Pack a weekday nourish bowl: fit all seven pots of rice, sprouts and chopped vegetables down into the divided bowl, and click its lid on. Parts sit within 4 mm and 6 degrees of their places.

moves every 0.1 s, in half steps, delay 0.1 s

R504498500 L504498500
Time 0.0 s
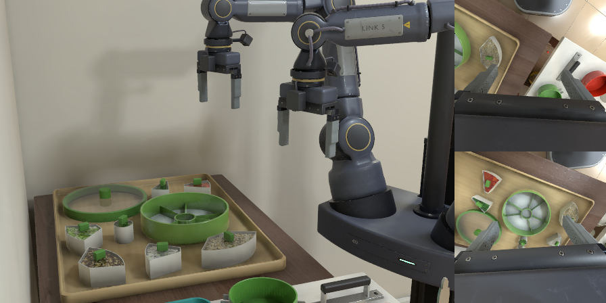C516 R494568598500600500567500426110e568510625 L539576524500600500567500426110e616511513

R504494500 L502494500
R502482500e500484500 L502482500e500484500
R502466498e500466500 L504468500e500466500
R504452498e500456500 L504454500e502456500
R504444500e500458500 L504444498e502456500
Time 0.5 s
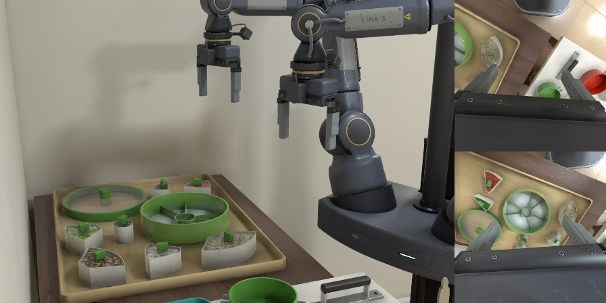C516 R494561598500600500567500426110e567504625 L539570524500600500567500426110e616505513

R504452500e500460500 L502450498e500460500
R502458500e500460500 L502458500e500460500
R502458500e500460500 L504460500e500460500
R504460500e500460500 L504460500e500460500
R504460498e500460500 L504460500e500460500
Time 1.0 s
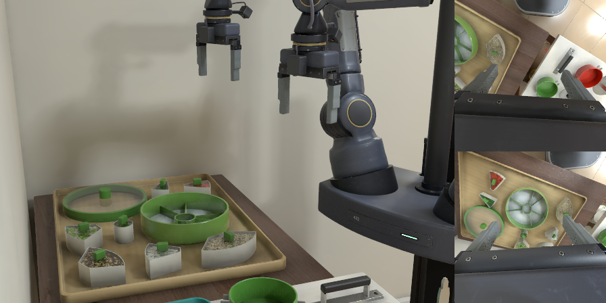C516 R494549598500600500567500426110e567493625 L539557524500600500567500426110e616494513

R504462498e500458500 L502462500e500458500
R504472500e500460500 L502472500e500460500
R502486500e502476500 Le500478500
hold
hold
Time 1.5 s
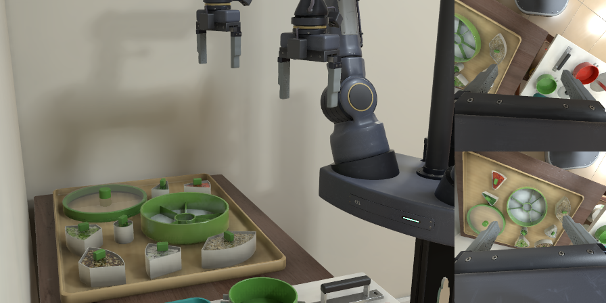C516 R494543598500600500567500426110e567485625 L539552524500600500567500426110e616486513

R504496500 L504496498
hold
R506500499
R513514489
R525532477
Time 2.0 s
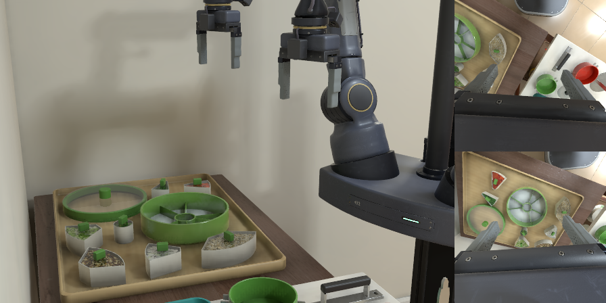C516 R495545597500600500567500426110e568486626 L539552524500600500567500426110e616487513

R541558460
R554580448500500502500
R559588442
R561590442
R561588442
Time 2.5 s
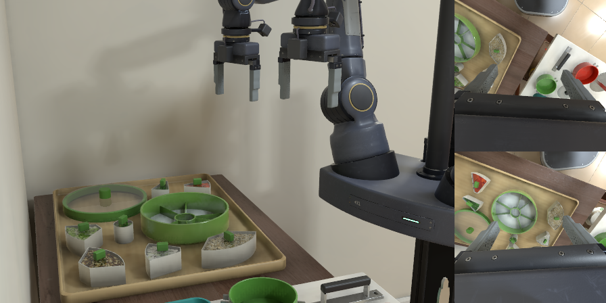C516 R508566583500600500567501426110e570486627 L539552524500600500567500426110e616487513

R556580446
R545564459
R527538475
R513516487
R507504495
